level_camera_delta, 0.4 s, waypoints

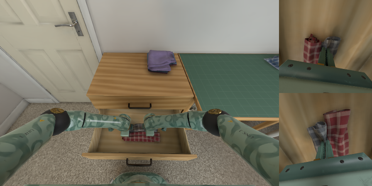R 62 738 254, 0 99 15, -1 15 -99, 5. L -86 739 251, 1 99 15, 1 -15 99, 3. Base. Head 0 52. Camera 1281, 0 78 62, 100 0 0

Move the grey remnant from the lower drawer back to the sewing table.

R500412491501500500501 L498411488501500500503 B500500500 E500500
